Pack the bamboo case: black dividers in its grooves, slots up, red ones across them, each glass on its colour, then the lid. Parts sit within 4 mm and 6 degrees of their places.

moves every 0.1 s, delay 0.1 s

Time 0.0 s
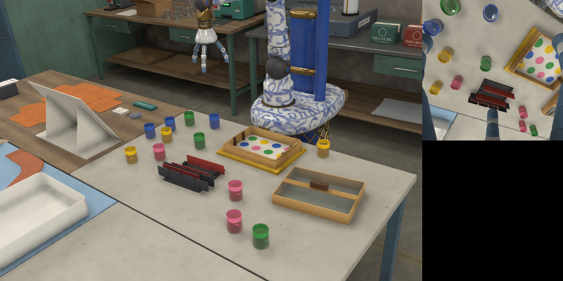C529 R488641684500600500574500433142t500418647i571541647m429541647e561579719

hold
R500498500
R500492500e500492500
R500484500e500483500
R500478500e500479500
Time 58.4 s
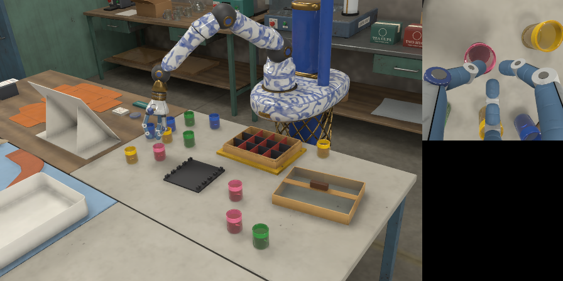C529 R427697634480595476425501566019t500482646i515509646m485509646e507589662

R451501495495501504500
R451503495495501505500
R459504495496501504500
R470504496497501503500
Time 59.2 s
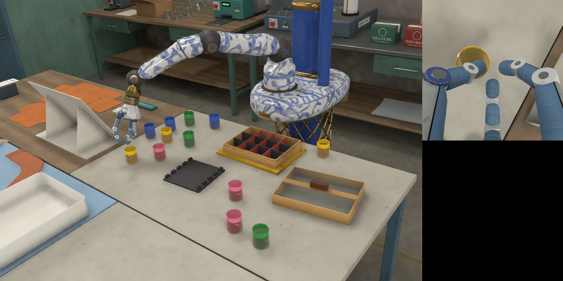C529 R399699632472591469426500567019t500482646i515509646m485509646e491613667

hold
R501504500
R501510501500499501500m501500500
R501515501t500504500i496498500m504498500
R500517501
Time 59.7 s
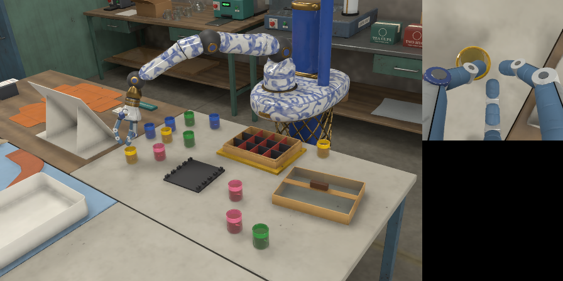C529 R399702633472591469425500566019t500482646i515509646m485509646e491615667

R500515500t500504500m504497500
R500509500t500504500i496498500m504497500
R500503500t500504500i496498500m504497500
Rt500504500i496498500m505498500
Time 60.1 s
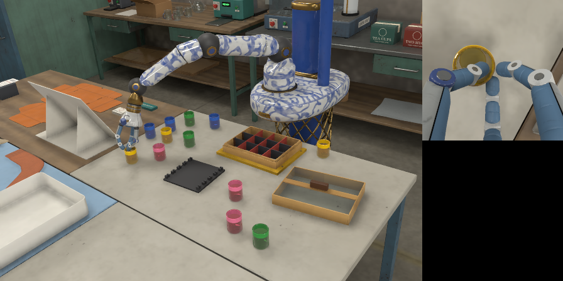C529 R399707633472591469425500566008t500488646i510506646m490506647e490617667

Rt500499500i496497500m501500500
Rt500499500i496497500
Rt500504498i497497498m505496497
Rt500511495i492495494m511493493
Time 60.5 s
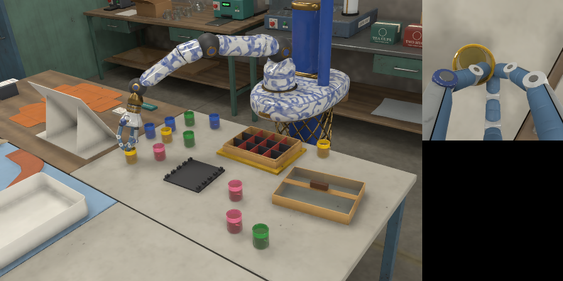C529 R399707633472591469425500566005t500487647i507504647m492505647e490617667

Rt500515493i487492490m517490489
Rt500514493
Ri487491491m515490490
R502489500
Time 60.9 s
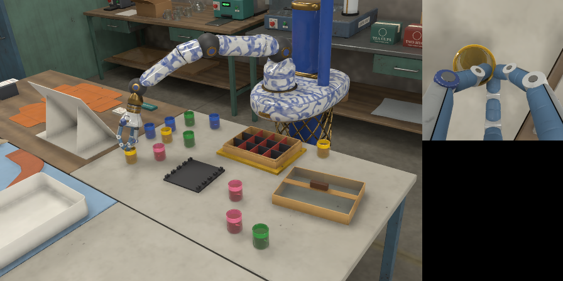C529 R399707633472591469425500566000t500491646i506504646m494505646e490617667

R505475500500499500500
R514464500500497499500i486492490
R524460499500494499500t500512493
R535466499500492499500e523455500
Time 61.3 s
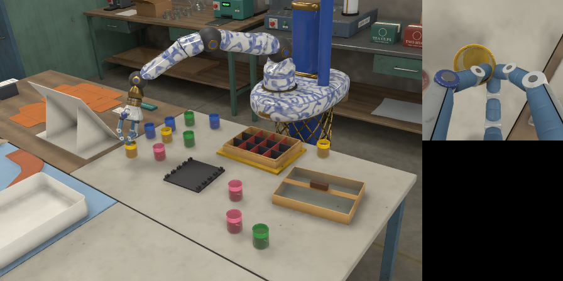C529 R404696632473591468423500564000t500490646i506504646m495504646e495603668

R544476499500490499500
R549487499500488499500
R551495499500487498500
R551499500501487498500
